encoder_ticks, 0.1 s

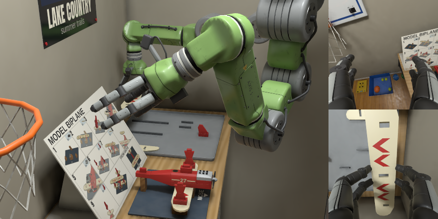R joints -2 53 20 18 36 -111 27, 692 -180 148, -1 0 -100, 98 19 -1, 49, tips 18 -32 146, 18 34 146, -18 34 146, -18 -31 146. L joints 79 -13 64 99 104 -140 99, 339 545 409, 78 21 -58, 8 -97 -24, 126, tips 18 74 147, 18 -74 147, -18 -74 147, -18 74 147. Torso joints 785. Base. Camera -54 1204 715, 38 -85 -37, -91 -40 -2
2030,2650,2272,2252,2457,790,2350,49,18,-32,146,18,34,146,-18,34,146,-18,-31,146,2944,1899,2781,3170,3234,457,3170,126,18,74,147,18,-74,147,-18,-74,147,-18,74,147,785,0,0,2048

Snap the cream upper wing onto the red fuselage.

2016,2525,2446,2278,2503,709,2413,34,18,-5,138,18,-5,132,-18,-4,132,-18,6,132,2945,1899,2781,3169,3237,456,3170,126,18,74,147,18,-74,147,-18,-74,147,-18,74,147,785,0,0,2048
